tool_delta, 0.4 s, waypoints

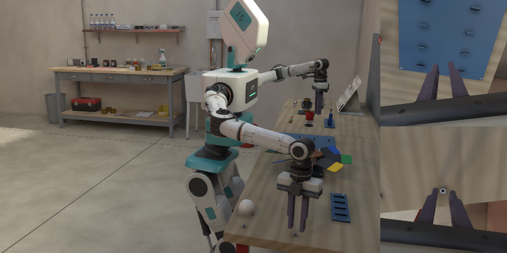R 334 620 1077, 0 100 0, 83 0 -55, 26. L 697 464 2016, 1 100 0, 3 0 100, 22. Base. Camera 651, 0 26 97, 100 1 0

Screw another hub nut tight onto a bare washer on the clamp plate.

R501498524500500493500 B500500500
